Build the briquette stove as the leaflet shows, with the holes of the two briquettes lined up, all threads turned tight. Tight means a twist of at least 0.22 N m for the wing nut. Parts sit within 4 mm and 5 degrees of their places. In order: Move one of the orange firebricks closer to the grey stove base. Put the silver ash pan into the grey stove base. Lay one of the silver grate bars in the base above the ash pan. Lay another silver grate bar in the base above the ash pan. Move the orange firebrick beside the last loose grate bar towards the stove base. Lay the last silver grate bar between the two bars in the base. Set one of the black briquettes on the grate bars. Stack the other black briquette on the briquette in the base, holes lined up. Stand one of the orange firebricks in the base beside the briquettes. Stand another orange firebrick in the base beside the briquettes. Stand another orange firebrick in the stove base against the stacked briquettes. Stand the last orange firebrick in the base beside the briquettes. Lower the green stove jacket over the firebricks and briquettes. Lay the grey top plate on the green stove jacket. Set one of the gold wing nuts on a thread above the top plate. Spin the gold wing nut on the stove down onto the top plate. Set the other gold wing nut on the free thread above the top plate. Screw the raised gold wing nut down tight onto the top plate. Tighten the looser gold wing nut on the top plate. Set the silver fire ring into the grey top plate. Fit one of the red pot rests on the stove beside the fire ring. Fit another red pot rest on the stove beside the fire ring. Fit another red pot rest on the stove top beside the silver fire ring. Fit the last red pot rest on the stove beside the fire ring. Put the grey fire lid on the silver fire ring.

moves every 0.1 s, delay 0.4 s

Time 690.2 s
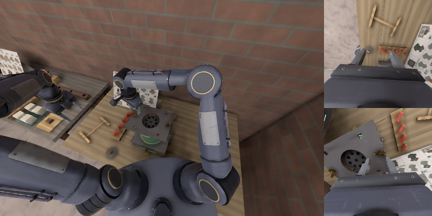C554 R462630341500600500416500554046e533554313 L383624332500600500535500594072e413538265

R499507499500491500500
hold
R501500499
hold
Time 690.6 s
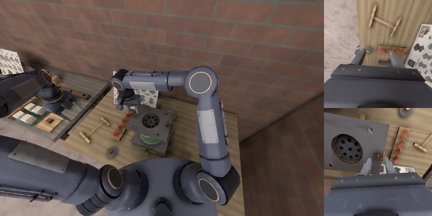C554 R460632341500600500400500507038e532557317 L383624332500600500535500594072e413538265

R501500499
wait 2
R501501498500492500500
R501503497501485500500
R501505497501482500500
R501505498500482500500
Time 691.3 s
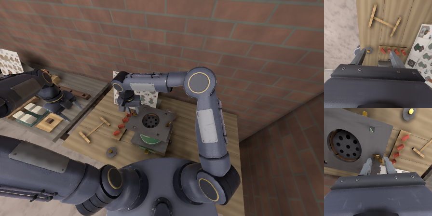C554 R459634341500600499400500499038e532558318 L383624332500600500535500594072e413538265

R501509498500486500500
R501512498500490500500e501508507
R501508499
hold
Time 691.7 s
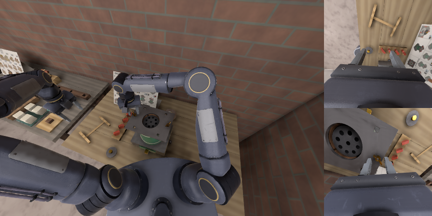C554 R459636340500600500403500477038e532560319 L383624332500600500535500594072e413538265

hold
R500500499500500500462
hold
hold
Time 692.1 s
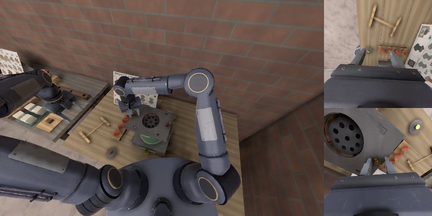C554 R459639340500600500406500465038e533562321 L383624332500600500535500594072e413538265

R501499499
hold
hold
hold
hold
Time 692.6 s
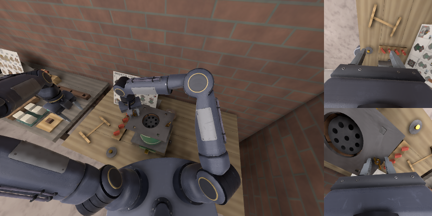C554 R459640340500600500406500465028e533562321 L383624332500600500535500594072e413538265

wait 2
R500499499500520501500
R500499499501541501500
R500499499501547500500
R500499499500548500500
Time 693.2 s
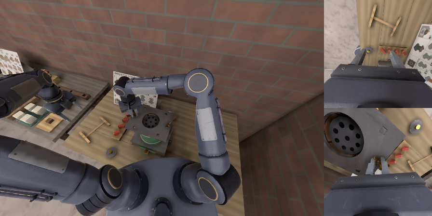C554 R459640340500600500406500466016e533562321 L383624332500600500535500594072e413538265

R501499499500548500500
R501499499500549500500
R501499499500550500500
R501499499500548500500
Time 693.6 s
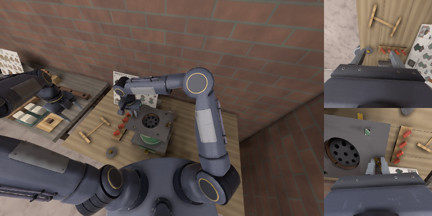C554 R459640340500600500402500522016e531559318 L383624332500600500535500594072e413538265

R502499498500548500500
R502499498501549500500
R502499498500550500500
R502499498500549500500
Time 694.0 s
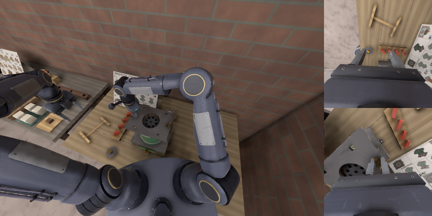C554 R459640340500600500443500582016e528555314 L383624332500600500535500594072e413538265

R502499497500548500500
R502499497500546500500
R502499497500529500500
hold
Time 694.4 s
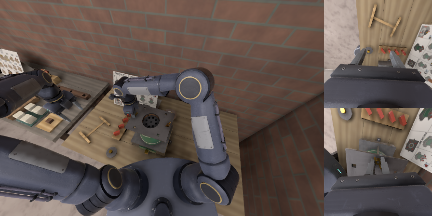C554 R459640341500600500521500598016e524551308 L383624332500600500535500594072e413538265

hold
hold
R501499497499511500500
R501499497499520500500
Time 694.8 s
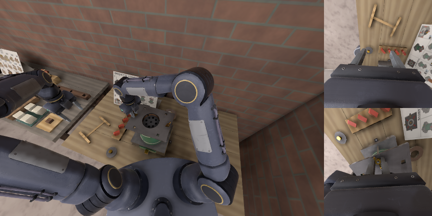C554 R459640341499600501561500580016e522550305 L383624332500600500535500594072e413538265

R501499497500515500500
hold
hold
R501499497499501500518
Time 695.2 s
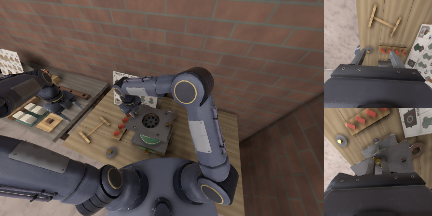C554 R459640341499600501572500570016e521549304 L383624332500600500535500594072e413538265

hold
hold
hold
hold
hold
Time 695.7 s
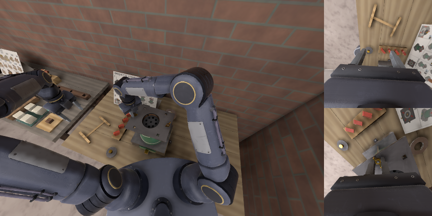C554 R459640341500600501575500567016e521549303 L383624332500600500535500594072e413538265

R501498499
R501486499
R504474498500497500503
R519470493500486500500
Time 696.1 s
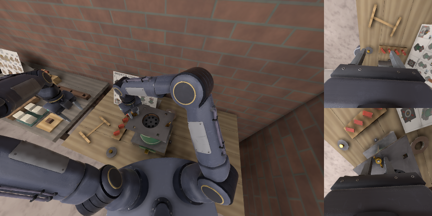C554 R459639340500600500575500566034e521549303 L383624332500600500535500594072e413538265

R537473487500475500500
R550485484500472500500
R557495481500472500500
R559502480500474499500
